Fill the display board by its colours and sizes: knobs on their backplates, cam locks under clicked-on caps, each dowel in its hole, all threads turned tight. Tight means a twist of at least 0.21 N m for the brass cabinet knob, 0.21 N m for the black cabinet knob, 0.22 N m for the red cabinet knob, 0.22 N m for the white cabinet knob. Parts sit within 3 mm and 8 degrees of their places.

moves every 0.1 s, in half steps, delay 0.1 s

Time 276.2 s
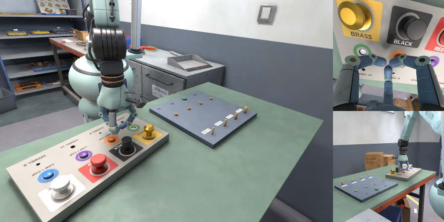C529 R467584371500600500416500446018t500481632i514508630m486508630e450454421

R559494581500496500500t500494500i508504501
R560498583502496500500
R562500583502496500500
R560500583t500500499
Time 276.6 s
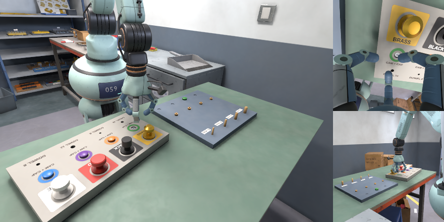C529 R480583389500600500417500444044t500470633i526515633m474515632e456448430

R560500583500498498500
R560500583500496498500
R562500583502496500500
R562502583502496500500
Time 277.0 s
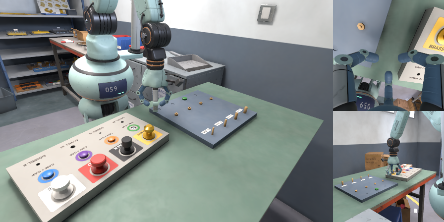C529 R493583408500600499419499442044t500470633i526515633m474515632e463445439

R562502585
R560502583502498498500
R560504583502496498500
R560508583
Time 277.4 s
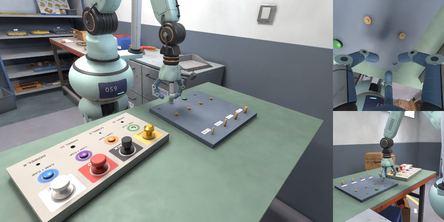C529 R507583426500600500420500440044t500470633i526515633m474515632e470444448

R559512581502498500500
R557516579502496500500
R555520573
R539522555500496498500
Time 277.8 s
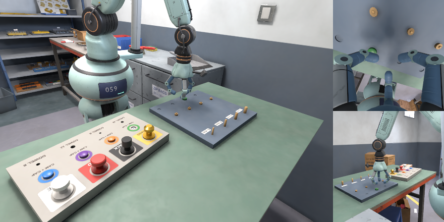C529 R520586444499600500422499438044t500470633i526515633m474515632e479446456

R525522534
R511514515
R502504504502500500500
hold
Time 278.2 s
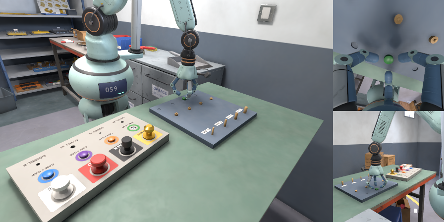C529 R524590450500600500423500437044t500470633i526515633m474515632e484450459

hold
R498510498t500506500i496498500m504497500
R498520498
R498522500t500505500i496498500m504497500
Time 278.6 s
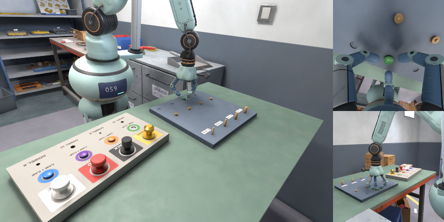C529 R524591450500600500423500437039t500473633i525514633m476514633e485450459

R500516500t500504500i496498500m504498500
Ri496498500m504498500
Ri496498500m504498500
Rt500503500i496498500m504498500
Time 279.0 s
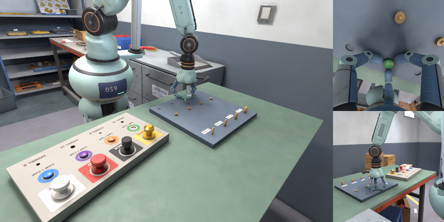C529 R524594450500600500423500437029t500478633i520511632m480511632e487452458

Rt500503500i496498500m504498500
Rt500503500i496498500m504498500
Rt500504500i496497500m504498500
Rt500504500i498499500m502499500
Rt500502498i496497497m504498497
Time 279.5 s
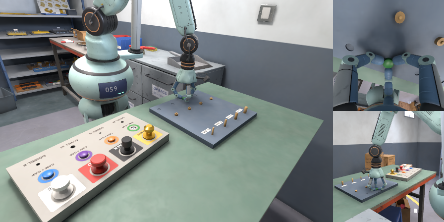C529 R524594450500600500423500437020t500482633i515509633m485509633e487452458

R500496500t500505495i491495493m509495493
R500486500t500508494i487492490m513492490
R498472496
R491464489i488494492m512493492
